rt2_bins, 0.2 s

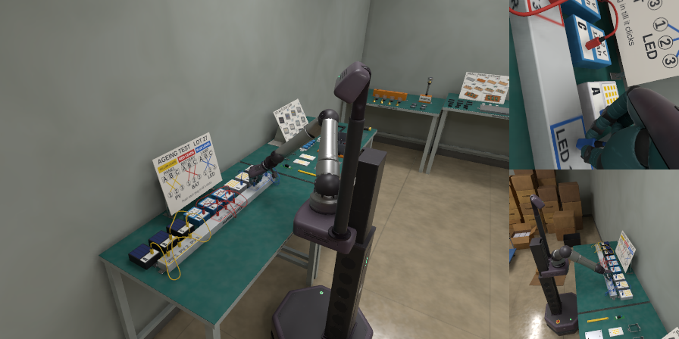R 557 -192 65, 26 -28 -93, 77 64 2, 0, tips 14 37 124, 16 57 126, 6 45 63, -10 44 56, -22 42 51. Base. Camera -326 1211 1040, 47 -75 -47, -85 -53 0

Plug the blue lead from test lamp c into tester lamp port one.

0 128 128 128 128 128 128 255 126 105 136 124 150 138 128 127 133 128 126 132 129 127 131 128 128 128
